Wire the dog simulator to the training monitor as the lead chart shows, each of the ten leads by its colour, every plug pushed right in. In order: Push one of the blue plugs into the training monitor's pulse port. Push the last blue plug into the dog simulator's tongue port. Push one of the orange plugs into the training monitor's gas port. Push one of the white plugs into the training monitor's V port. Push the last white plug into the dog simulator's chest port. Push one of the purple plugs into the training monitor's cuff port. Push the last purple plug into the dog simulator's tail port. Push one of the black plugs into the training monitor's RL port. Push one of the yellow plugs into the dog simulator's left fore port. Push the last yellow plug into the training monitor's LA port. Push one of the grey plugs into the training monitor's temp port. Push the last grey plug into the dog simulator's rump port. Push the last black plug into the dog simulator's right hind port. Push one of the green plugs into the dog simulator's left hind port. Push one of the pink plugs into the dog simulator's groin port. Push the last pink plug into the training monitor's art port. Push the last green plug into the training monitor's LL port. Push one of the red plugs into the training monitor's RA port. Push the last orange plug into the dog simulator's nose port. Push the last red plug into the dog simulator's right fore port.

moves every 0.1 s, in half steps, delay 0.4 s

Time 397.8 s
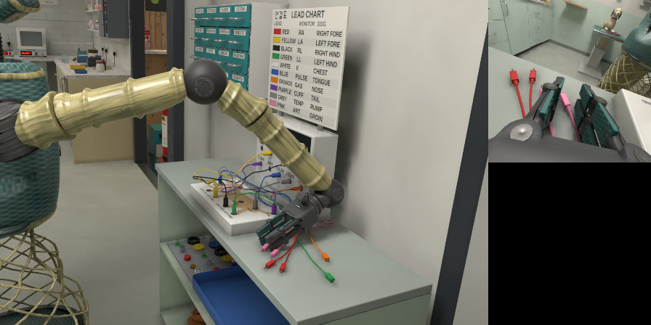C516 R523630524423540450445500584031e477528538

hold
R502482488
R506462474500500496500
R501440464496500486500
R491422460490500476500
R474414468487502466500e446380491
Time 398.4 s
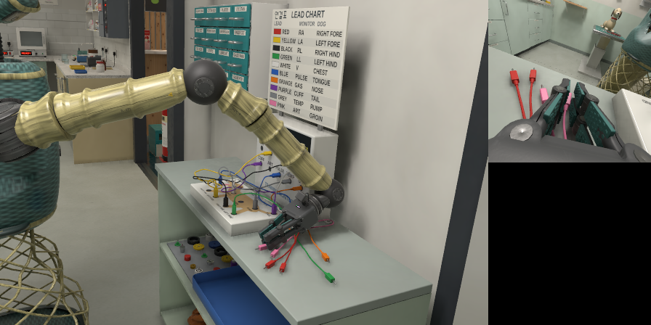C516 R523630524423540450445500584011e477528538

R460416477487502458500e432366497
R456420501489502454500
R456422527491504450500
R465436557493506450500
R477454580497508450500
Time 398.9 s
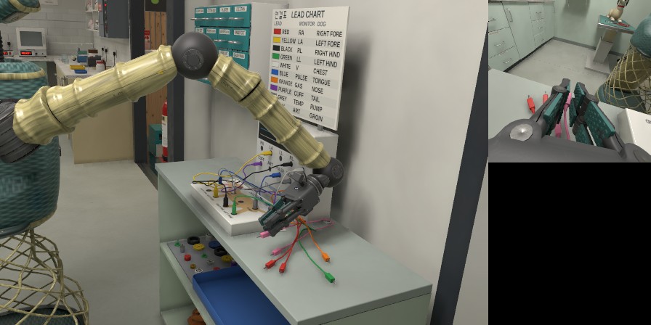C516 R522613515431550448447514584011e469508533

R489472592501508450500e431432545
R497480594503508450500e435442545
R497486594507510450500
R497490596511510450500
R493492598515512450500
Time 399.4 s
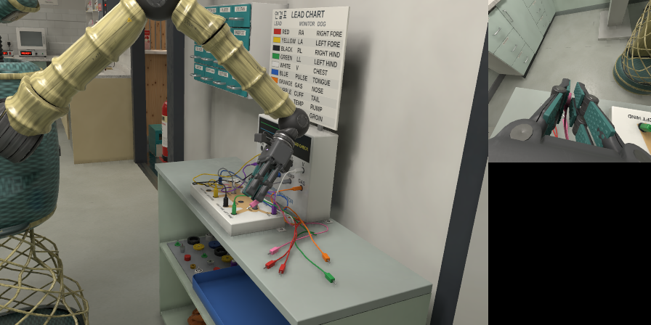C516 R511595527461574446468544584011e442472542

R489494596517512452500e431460547
R481496594521512454500
R473500592525512456500
R461506589527514458500
R453512583529516460500
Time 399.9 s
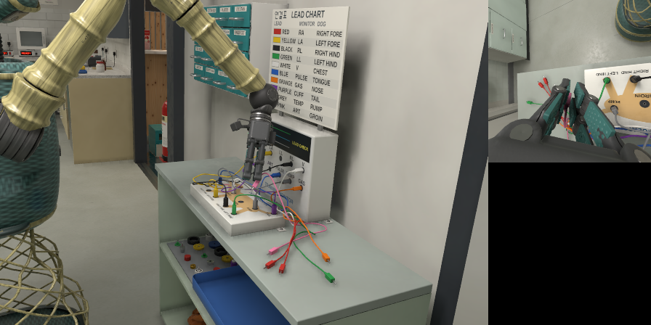C516 R510592553495589455499545589011e424459557

R455532571533516465500
R465554557532514471500
R485564534524510480500
R502562510514504490500
R506552498506502496500
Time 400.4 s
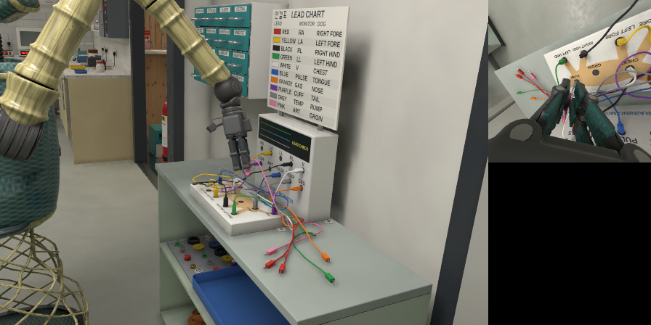C516 R502593576525593472523522595011e406453571

R502538498
R498524502
R498516500
R500510498
hold
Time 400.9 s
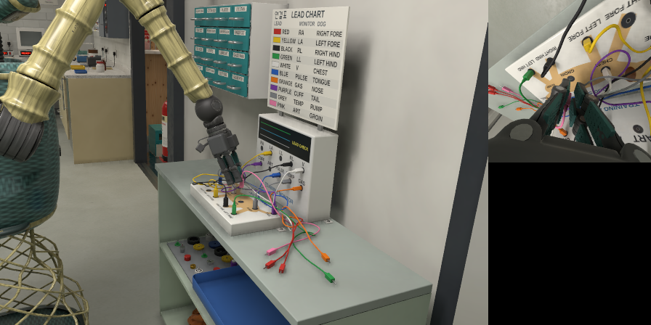C516 R498610583538591486534500594011e407459585

hold
hold
hold
hold
hold
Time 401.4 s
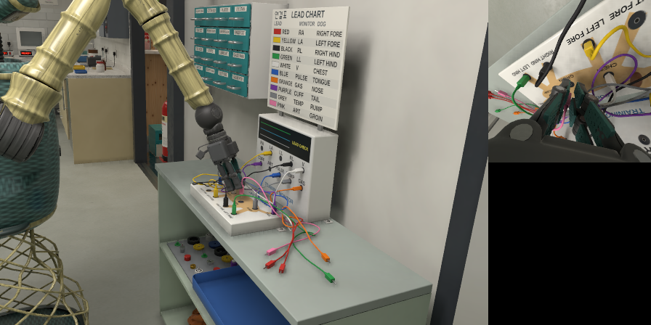C516 R498613583538591486534500594011e408461587

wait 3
R498504502
R498508502
R498510502500500502500
R498508502
R500506500
R500506500
R500506500
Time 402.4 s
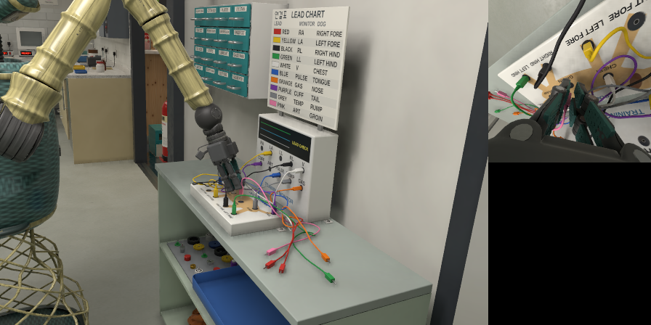C516 R498614584538591486534500594011e409461588

R500506500
R500504500
R498504500
R498506500
R498506500
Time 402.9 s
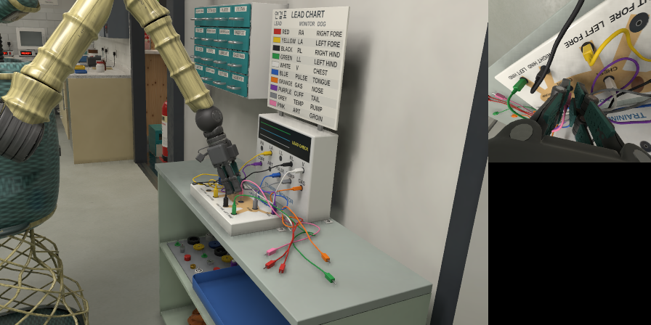C516 R498616584537592486534500594011e410462588

R500508502
R500508502
hold
hold
hold
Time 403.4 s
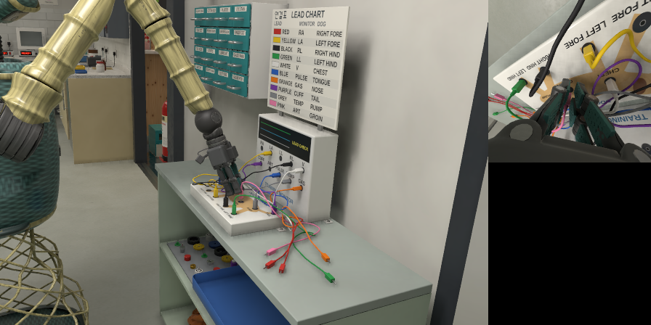C516 R498617584538591486534500594011e410463590

R498508502
R498512502
R500514502
R500514502
R500518502
R500522500
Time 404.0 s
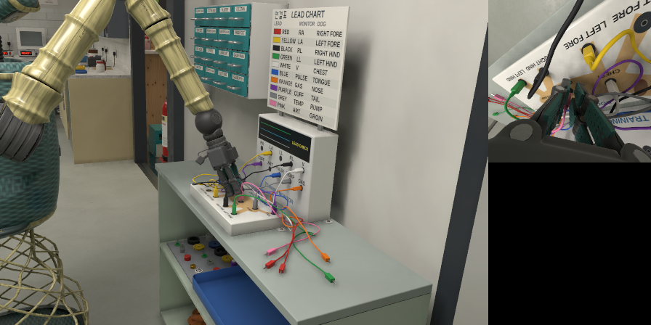C516 R498618584538591486534501594011e410464591

hold
R500500500500500500500
R500500500500500502500
hold
hold
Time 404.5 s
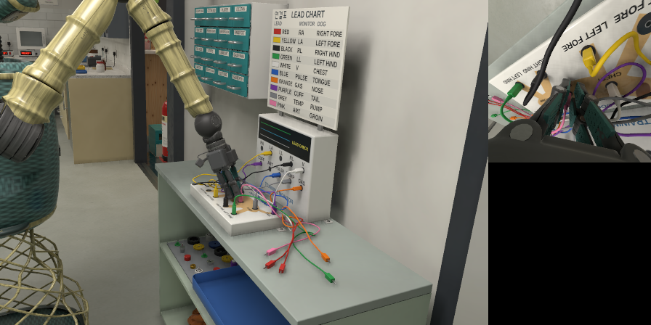C516 R498620584539591486534500594011e411466593

hold
hold
R498502502500498502500
R498502502502498502516
hold
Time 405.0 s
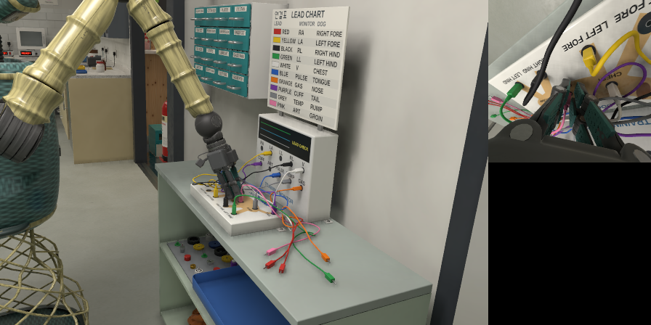C516 R498620584538591486534500594011e411465592

R500500500
hold
R500498500
R498492500
R498486500
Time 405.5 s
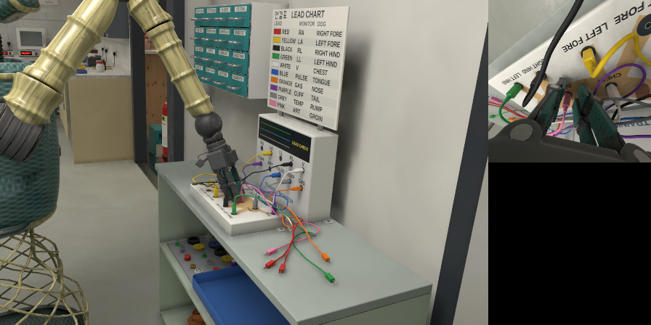C516 R498620584538592487533500594027e412465591

R500488500
hold
hold
hold
R496480502
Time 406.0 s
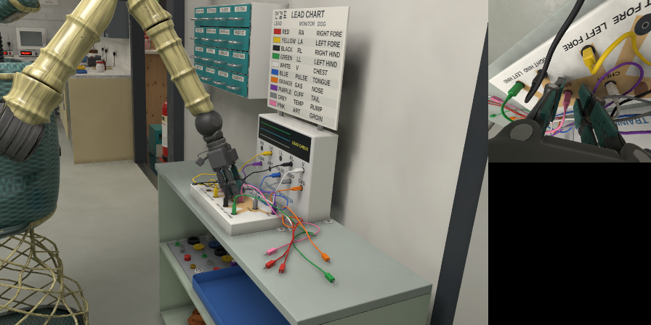C516 R498618584538592487533500594027e411464590

R492458502
R488434504
R486418502
R490408488498500502500
R498414472498498506500
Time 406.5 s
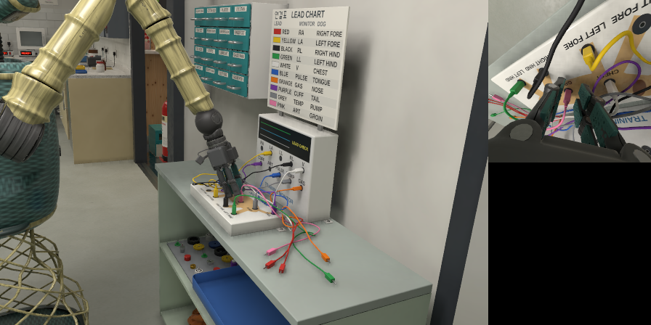C516 R498616584538592487533500594027e410462588

R513444452500494520500e518470384
R525478434501488534500e560490375
R533500429501484542500e584510375
R531508432499482546500e594528373
R525506432497482546500e592540383
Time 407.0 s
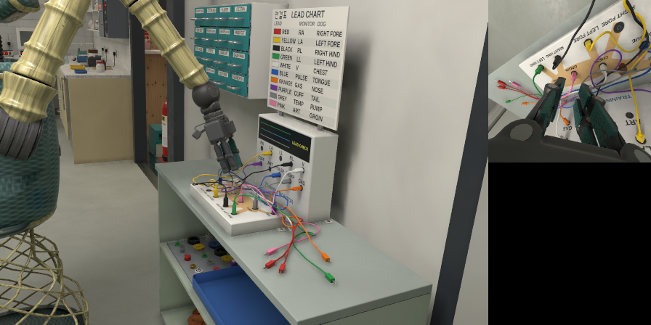C516 R495593580535593487531502595027e399449567

R523508428497482546500e586546401
R521508430497480546500e581550423
R517508430497480546500
R515508430495480544500
R513508430495480544500
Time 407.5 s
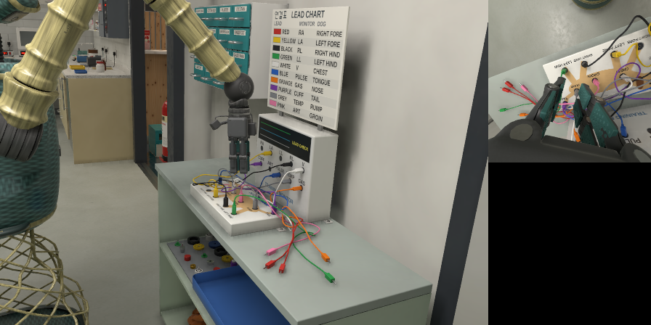C516 R503593561497599489513511599027e423456534

R515514434493478544500
R519522436491476544510
R523530440491476544500
R527536444491476544517
R533544453491476542500e578596523
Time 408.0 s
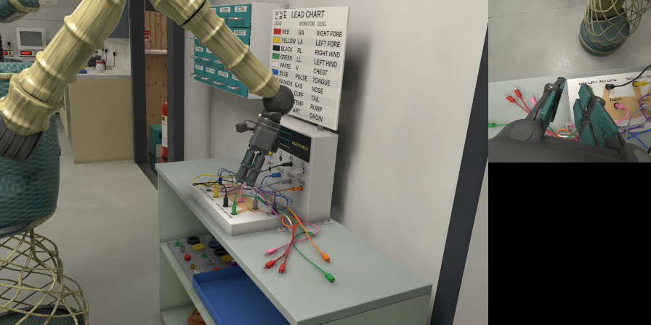C516 R507594543462591484491514599027e438468523

R535550459489474542508e574602531
R537554465489472542500
R538554469489472540500
R538556477489476534500
R538556487492482524500e541598553
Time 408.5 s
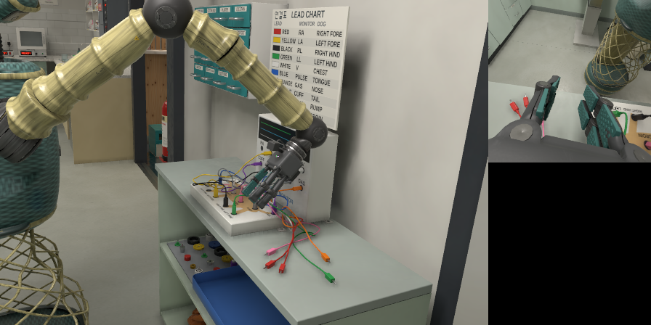C516 R514602527434568467464510593045e458490525

R532548498496488514500e527576558
R520534506e515546546
R508522508498496500500e508524522
R502514504e504514508
R500508500
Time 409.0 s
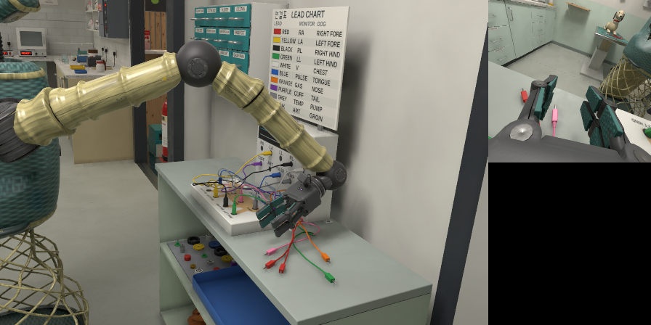C516 R526619519425539447442500581053e475522540

hold
hold
hold
hold
R500502500500500500470
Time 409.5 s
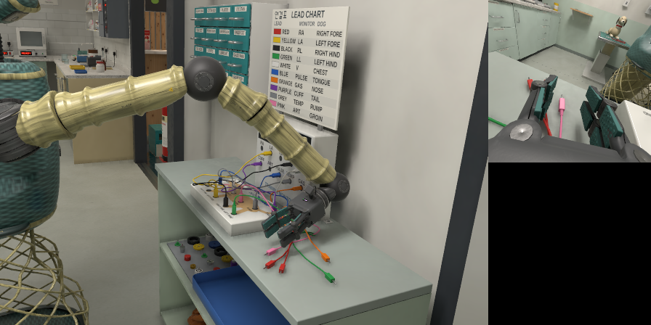C516 R528623520426538445440500580053e476526543

R498502498498502502500
R498502496
R498504496498502502500
R498504496498504502500
R498504494498504504500
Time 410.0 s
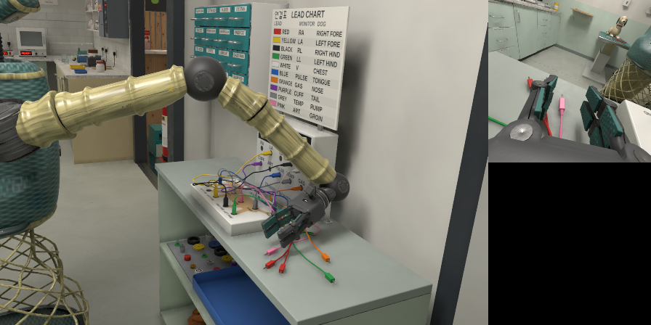C516 R528624520426538445440500580050e476526543

R498504494
R498506498
R498508502
R498510502
R500510500
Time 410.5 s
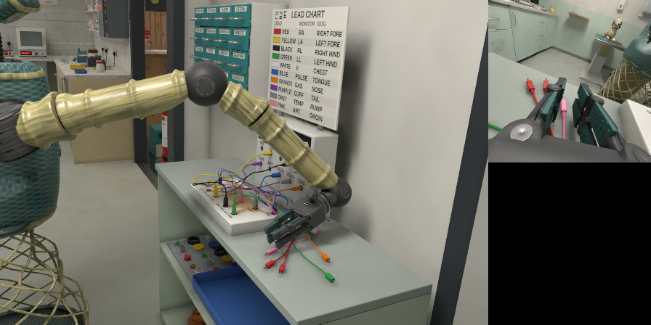C516 R527625518423535446443500582023e477530543

R500508500
R500508502
R498508502
R498508500
R498510500
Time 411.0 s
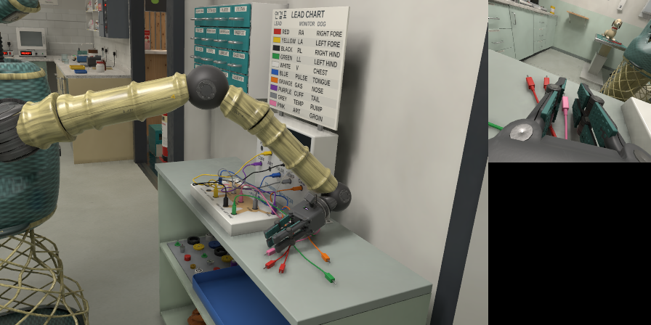C516 R527628518423535446443500582023e478532543

R500510500
R500498500
hold
hold
R498498502
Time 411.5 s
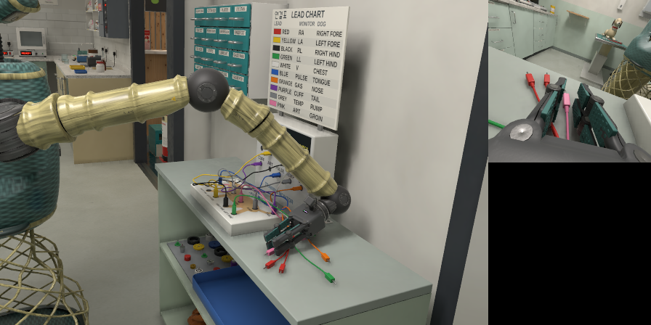C516 R527630518423534446443500582023e478534543

hold
hold
R498500500500500500476
hold
hold
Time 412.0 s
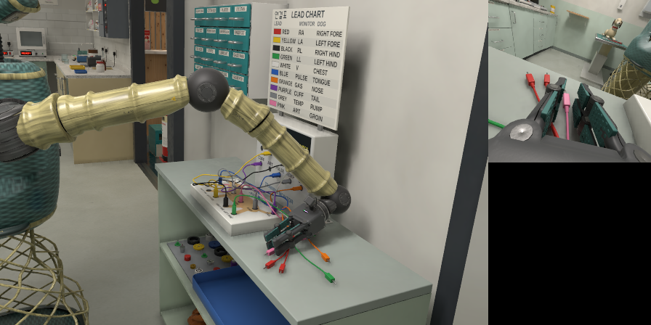C516 R527630518423535446442500582023e478534543

hold
hold
hold
R494480496
R486456494502502500500
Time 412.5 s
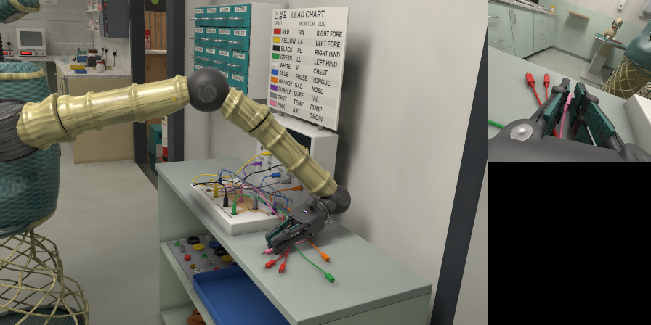C516 R527630518423535446443500582011e478533543

R480432502510512496500
R476422512518522494500
R480426518526532492500
R484438520528538494500
R486444522528542496500
R488448526526546496500
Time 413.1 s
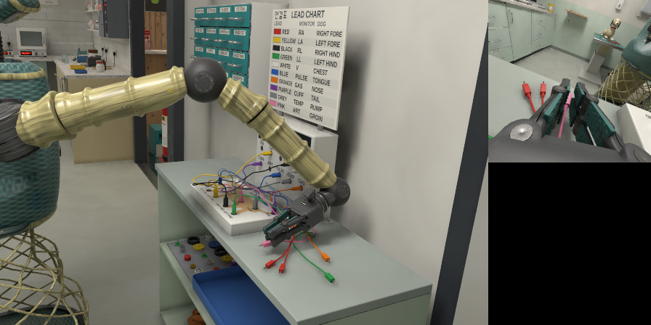C516 R525622517422537450445498584011e476525540

R488450530526548498500
R488450530524548502500
R488452530520548504500e475478428
R487452532518550506500
R487452534516550510500
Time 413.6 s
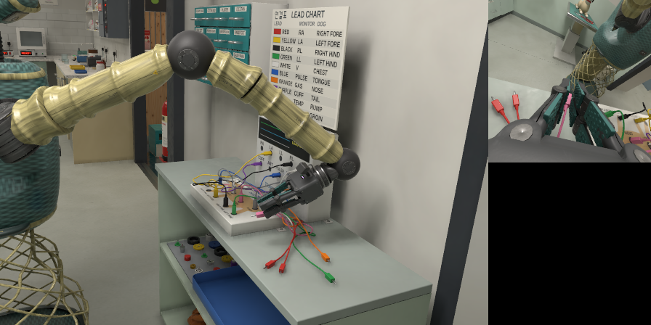C516 R520603524414550495481476595011e468508518

R489452534514550512500
R491454536514550514500
R491452536512550516500
R491452536510548518500
R493452538510546520500
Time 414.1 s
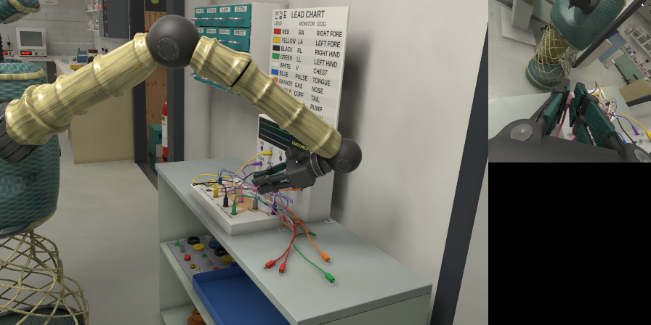C516 R517590533420543541525461589011e460501501

R495454538508546522500
R497456538508546524500
R497460544506546526500
R497466548506544528500e462460489
R493478554506544528500e466464495
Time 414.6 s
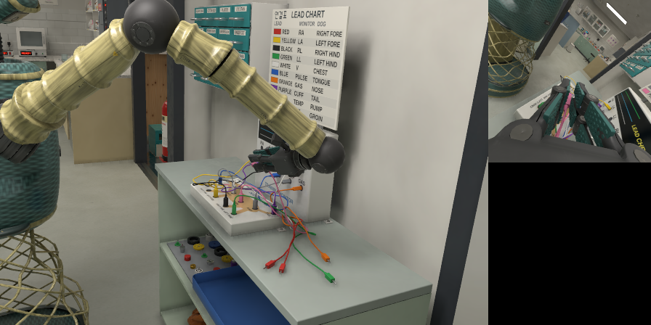C516 R515578544441525577567461564011e450492490

R491492558506542530500e470468498
R489506558506542530500
R487516556503542532500
R485522556505540534500
R483526554506540532500e488488500
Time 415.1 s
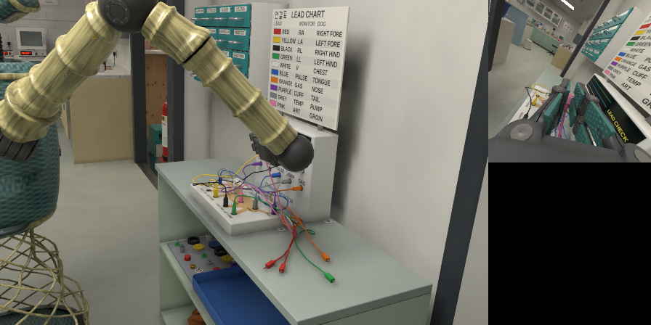C516 R513569557473509596594480528011e440482487

R485532552505540534500e492490502
R483534550505538536500e496496502
R485536548505536536500
R487538548505538536500
R487538548505538536500
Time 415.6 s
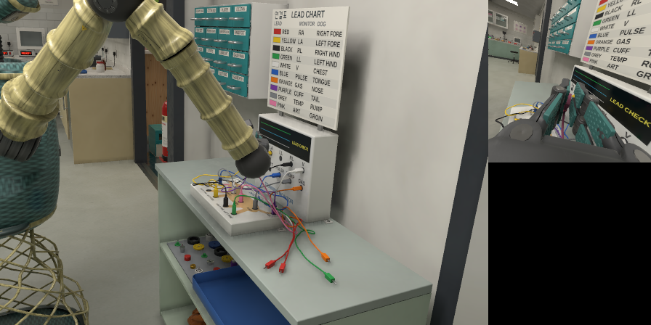C516 R510575572509501600599510491011e436479486

R489538548505536536500e518504526
R495540550507536536500e523502542
R499542552507536536500e527502552
R503540548507536536500e529502560
R511540546507536536500e531500572
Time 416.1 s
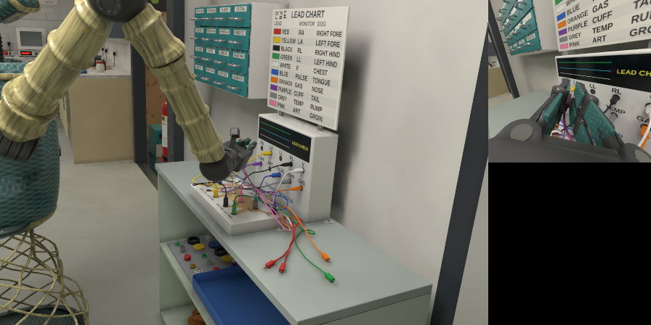C516 R506585586542504591581543461011e439480488

R525544548507536534500e533506583
R539548551508532530500e535514585
R539544547506522520500
R533536541502510508500
R520526532
